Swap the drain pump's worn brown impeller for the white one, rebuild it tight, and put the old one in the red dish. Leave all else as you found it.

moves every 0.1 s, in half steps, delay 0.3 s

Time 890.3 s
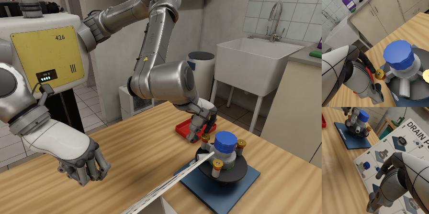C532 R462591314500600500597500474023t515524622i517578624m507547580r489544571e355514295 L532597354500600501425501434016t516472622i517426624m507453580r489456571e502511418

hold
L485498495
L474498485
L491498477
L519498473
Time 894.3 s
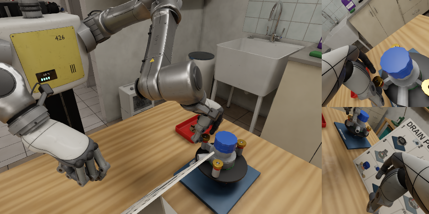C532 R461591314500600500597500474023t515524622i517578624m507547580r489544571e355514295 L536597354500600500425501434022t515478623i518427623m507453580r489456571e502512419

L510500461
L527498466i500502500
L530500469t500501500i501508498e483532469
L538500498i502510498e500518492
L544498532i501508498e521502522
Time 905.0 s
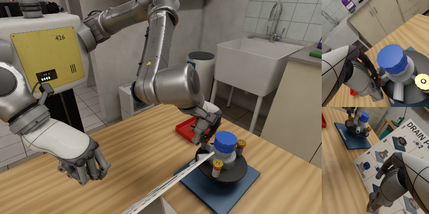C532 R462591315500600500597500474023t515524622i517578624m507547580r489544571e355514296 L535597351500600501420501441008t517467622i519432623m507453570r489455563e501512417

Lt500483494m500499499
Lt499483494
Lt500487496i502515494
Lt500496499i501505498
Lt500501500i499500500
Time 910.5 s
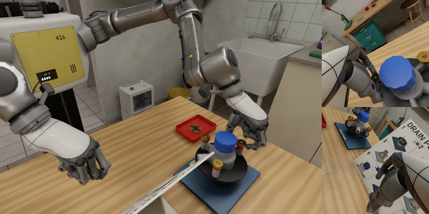C532 R462591315500600499597500474023t515524622i517578624m507547580r489544571e355514295 L559597345500600500422500562012t516470622i518431624m507453580r489456571e518516444

L497498503500506500500t501481494i503517491m500500496r500500497
L498498502500536500500t502481494i503518491m500500497r500500497
L498498502500568502500t501481494m500500497r500500497
L498498502498580500500t501482494m500500497r500500497
L498498502498576500500t501482494m500500497r500499497
L500496500500574500500t501482494m500500497r500499497e517578504
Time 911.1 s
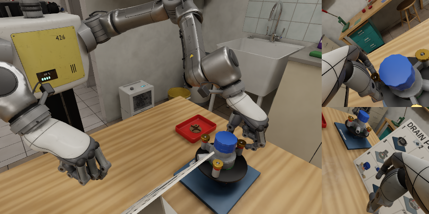C532 R462591315500600500597500474023t515524622i517578624m507547580r489544571e355514296 L559597345500600501429500570009t517468621i518433623m507453576r489456567e519517445

L500496500500580500500t501482494m500500497r500499497e516604486
L500498502500582500500t501481494m500500497r500499497
L498498502498554502500t501481494m500499498
L497498503500522502500t501482494m500499498r500499499
Lt501482494m500499499
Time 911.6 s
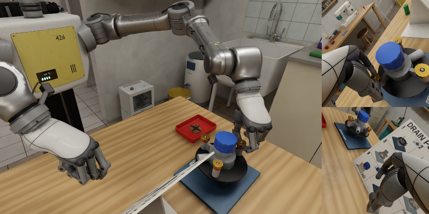C532 R462591315500600499597500474023t515524622i517578624m507547580r489544571e355514295 L559597345501600501491499600009t517468622i518433623m507453571r489455563e523531449

Lt501482494m500499499
L499498504500494500500t501486496i503514494
L499496504500466498500t500495499i501505499
L499496504502436498500t500501500i499500500m500501501
L497498505500420500500i499500500
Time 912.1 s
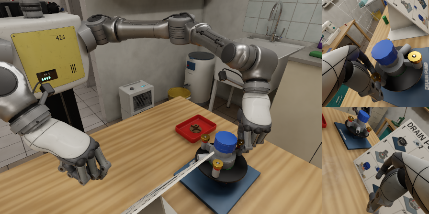C532 R462591315500600499597500474023t515524622i517578624m507547580r489544571e355514296 L559597345500600500515500599009t517468622i518433623m507452568r489454561e522537445

L497500505498418500500i500500499
L495500503498418498500t500500499i500500499e495474495
L495498503500412498500t500503500i500498499
L498498502500422498500t500496499i501506498m500500511r500503510
L498498500500456498500t501487497i502513495m500500508r500502508
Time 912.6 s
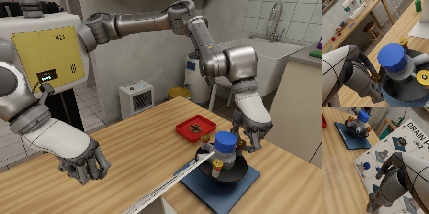C532 R462591315500600499597500474023t515524622i517578624m507547580r489544571e355514296 L560597345499600501463499593012t516470622i518430624m507452569r489454561e523527451

Lt502480494i504519492m500500502r500500503
L498498502500500498500t501481494r500500497
L498498502500516498500t502482494i503517492r500500497
L498498500500550500500t501482494m500500497r500499497
L498498500500576500500t501482494i501518492m500500497r500499497
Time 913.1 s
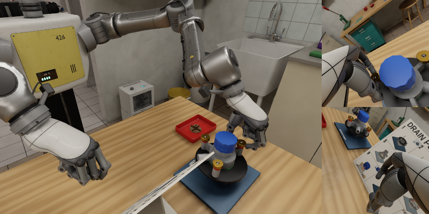C532 R462591315500600500597500474023t515524622i517578624m507547580r489544571e355514295 L559597345499600501422499563009t517468621i519432622m507453576r489456568e521525448

L498496502498582500500t502483495m500500497
L500498502500582500500t501483495m500499497r500499497
L500498500500584500500t502483494e503566477
L496498499500586502500t501483494m500499498
L492498502500564502500t501483494
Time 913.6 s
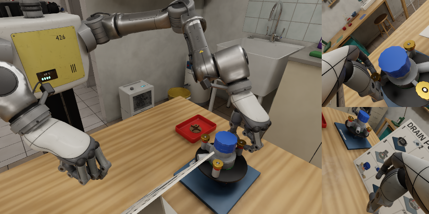C532 R462591315500600499597500474023t515524622i517578624m507547580r489544571e355514296 L559597345500600501458500591009t517467621i518432623m507453570r489455563e523527451

L488498503500530502500t501484494
Lt501485495
Lt501485495
L486498503502502500500t501487496i503516492
Lt500494498i501508497
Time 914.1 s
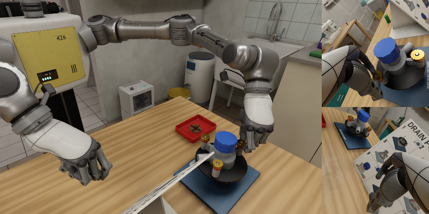C532 R462591315500600500597500474023t515524622i517578624m507547580r489544571e355514295 L561597345500600500514500599007t517465621i518433623m507452568r489454560e523538446

Lt500500499i500501500
Li500499500
Lt500499500
Lt500499499i500500499
Lt500500499i500499499
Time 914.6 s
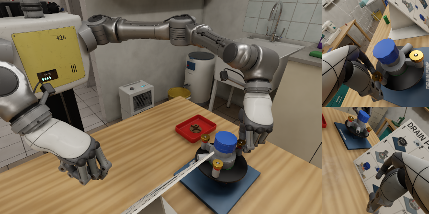C532 R462591315500600499597500474023t515524622i517578624m507547580r489544571e355514296 L560597345499600500515500599010t517467621i518432624m507452568r489454560e523539445

Lt500502499i500497499
L498498502
Lt500501500
hold
L499496504500474498500i500501500
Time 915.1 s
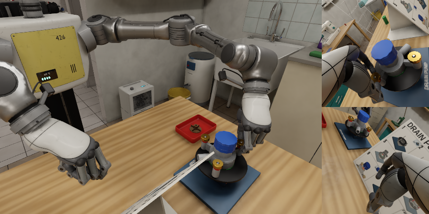C532 R462591315500600499597500474023t515524622i517578624m507547580r489544571e355514296 L559597345500600501515500599014t516470621i518429623m507452568r489454560e523539445

L501496504500440498500t500500501i500500501m500501504r500501503
L499496504500420500500m500501505r500502504
L495498503498416500500t500501501m500500506r500502506
L495498503498414498500m500500507r500501506
L496500501498410498500m500500506r500501506e490476482
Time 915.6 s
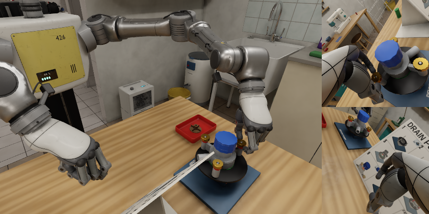C532 R462591315500600500597500474023t515524622i517578624m507547580r489544571e355514295 L560597345500600501488499599015t516471621i518427623m507452570r489455562e524535449

L498500500500418498500t500498501i500503500m500500505r500500505
L498498500500452498500t500496501i500505500r500500503
Lt501495500i501505500
L499498504500500498500t500500499i501505500
L499498504500514498500t500497499i500502499
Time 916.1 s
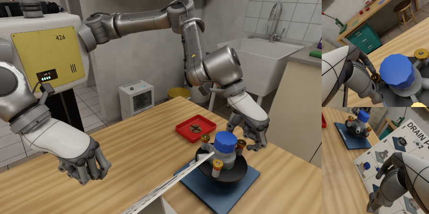C532 R462591315500600500597500474023t515524622i517578624m507547580r489544571e355514295 L559597345499600500424499565014t516471622i518428624m507453579r489456571e522526449

L500500502500546500500t501489497i501509496m500500498r500500498
L500498502500572500500t502482495i503516492m500500496r500500497
L500498502500582500500t502480493i504519490r500500497
L500496502500582500500t502481494m500500497r500500497
L500496500500584500500t502481494i503519491m500500497r500500497e502558479
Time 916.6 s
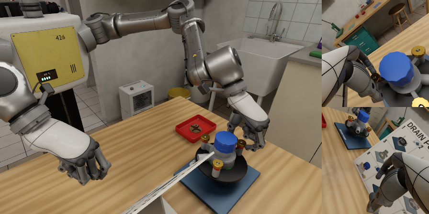C532 R462591315500600500597500474023t515524622i517578624m507547580r489544571e355514296 L559597345500600501438499578010t517468622i518431624m507452578r489456570e522527450

L500496500500586502500t502481494m500500497r500500497
L498496500498566502500t502481493m500500497r500500497
L492498500498534502500t502482494m500500497r500499497
L490496502t502482494m500500497r500499497
L490496502500502502500t501483494m500500497r500499497
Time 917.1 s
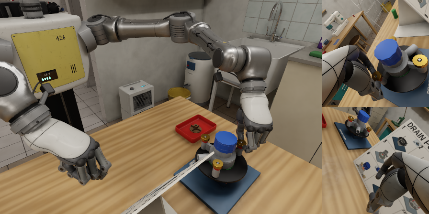C532 R462591315500600499597500474023t515524622i517578624m507547580r489544571e355514296 L561597345501600501507499600008t517466622i518432623m507452573r489456566e523536448

Lt501483494m500499497
Lt501483493r500499498
Rt500501500 Lt501483494
R510498510500502500500 Lt501492497i502509496
R532496524500504500500t500505499i500495499 Lt500500501i500501500m500501501r500501501
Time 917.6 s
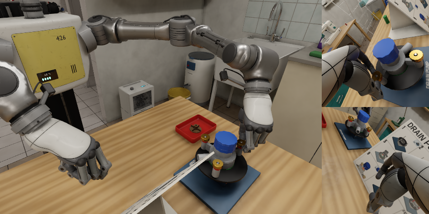C532 R462591315500600499597500474023t515524622i517578624m507547580r489544571e355514296 L561597345500600500515500599008t517466622i518432624m507452568r489455561e523539445

R558494541500506500500t500502500i500498500 Lt500501500i500499500
R579494555500508500500t500503499i500497499e606498510
R593494560500508500500t500508499i501493498m500500498r500500498e621498519 Lt500500499i500500499
R601492560500508498500t500500501i500500501m500500501r500500501e622502527 Lt500500499i500499499
R603492552500510498500t500498501i500502501r500500501e618504534 L497486503t499504499i499495499m500500501r500500501
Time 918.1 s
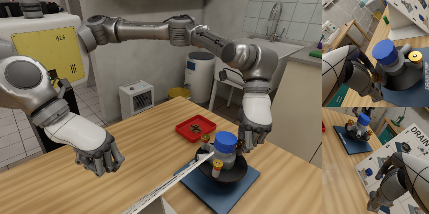C532 R471590321500600500596500471018t516527622i517575623m507547580r489544571e363514296 L560597345500600500515500599011t516469623i518430624m507452569r489455561e523539445

R606490538500510498500e613504541 L497466503t499506500i499493500m500501506r500501505
R609490524500510498500 L497450505500498498500i499495500m500500506r500501506
R612490509498510498500 L499442506500496498500t500502500i500499500m500500507r500501506
R613492492498510498500 L509456525500494500500t500502500i500499500m499500506r500500505
R612492478499508496500e587520553 L523478548500490502500
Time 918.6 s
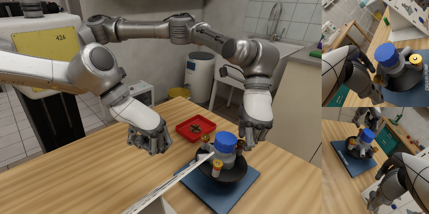C532 R498589333499600500593501463018t516527622i518575624m507547581r489544571e393513304 L560593345500600500515500599019t516473622i517424623m507453572r489456564e523538445

R610494470499510496500 L534498571500486500500r500500502
R606494469497510497500 L538508582500486500500m500500501r500500501
R582506474497508497500 L534518572500488500500e511506551
R551522481497506497500 L523524548500490500500
R522524487 L507518523
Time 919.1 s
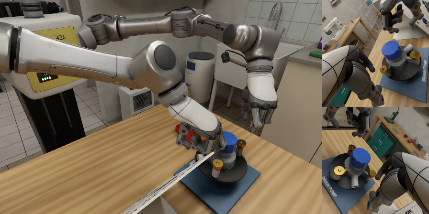C532 R528588330499600501589501455018t516527622i518575623m507547581r489544572e417517318 L565587356500600500506500600022t515476622i517423623m506453579r489457571e525533455

R504512491 L497506507502498500500
hold
hold
hold
hold
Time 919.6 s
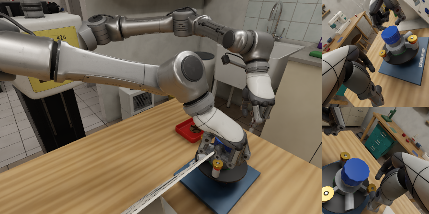C532 R538592326500600500588500452018t516527622i518575623m507547581r489544572e427525325 L570591365500600500500500600022t515476622i517423623m506453580r489456571e527534465

hold
hold
hold
R494498499 L493496497
hold
R494498499
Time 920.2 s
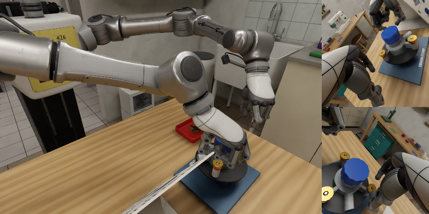C532 R538592326500600499588500452018t516527622i518575623m507547581r489544572e427525325 L570591365500600501500499600022t515476622i517423623m506453580r489456571e526534465

hold
R496496499
Ri500499500
R496500499500492500500
R496506499500484500500
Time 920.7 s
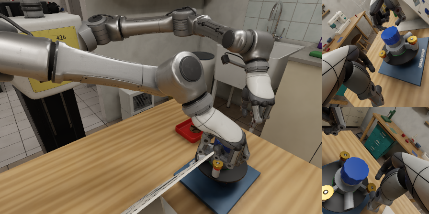C532 R538592326500600499588500452018t516527622i518575623m507547581r489544572e427524325 L570591365500600501500499600022t515476622i517423623m506453580r489456571e526534465

R496512499500474500500
R493514497502468500500
R496516499502472500500
R496516499500480500500t500501500
R496510501t501505500i500496500
